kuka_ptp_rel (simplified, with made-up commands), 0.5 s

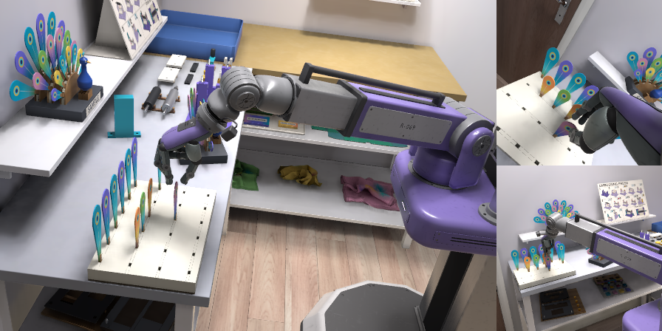R joints -27 104 127 -14 -69 23, 685 295 106, 0 0 -100, 100 9 0, 14, tips 15 33 122, 24 62 123, 6 62 123, -9 32 78, -18 32 70. Torso joints 493. Base. Camera 535 1206 698, 1 -86 -51, -99 -7 11

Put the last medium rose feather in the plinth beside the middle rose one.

PTP_REL {A1 -0.06, A2 -2.24, A3 -5.2, A4 -0.25, A5 2.16, A6 0.64}
GRIP(0.0)
SET_thumb({thumb_x 0.1, thumb_y 6.9, thumb_z 0.0})
SET_index({index_x 0.0, index_y -5.0, index_z -0.8})
SET_middle({middle_x 0.0, middle_y -7.3, middle_z 0.1})
